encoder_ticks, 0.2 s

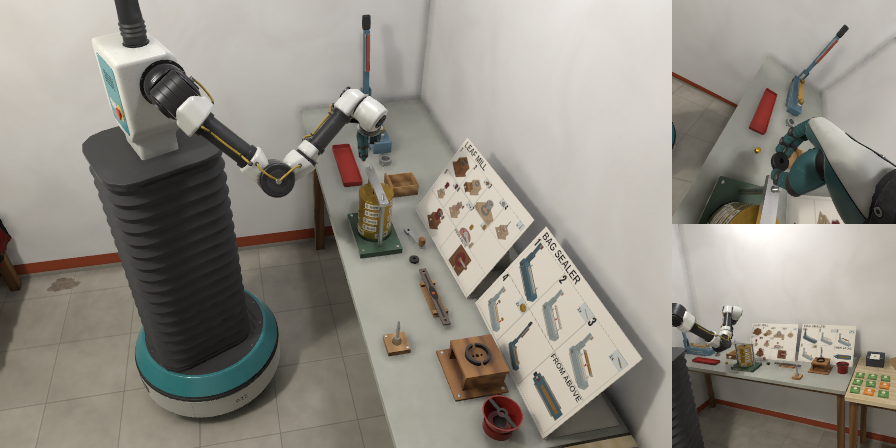R joints 32 30 95 59 -99 -41, 518 -312 246, 0 -1 -100, 58 82 0, 23, tips 15 28 124, 24 65 125, 7 65 125, -10 43 56, -22 42 51. Torso joints 429. Base. Camera -392 -1488 1215, 43 63 -65, 82 -57 0
2407,2386,3129,2724,918,1585,23,15,28,124,24,65,125,7,65,125,-10,43,56,-22,42,51,429,0,0,2048

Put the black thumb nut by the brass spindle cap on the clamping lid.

2455,2426,3063,2782,892,1528,8,16,40,121,23,58,124,6,61,123,-11,42,56,-22,42,51,429,0,0,2048
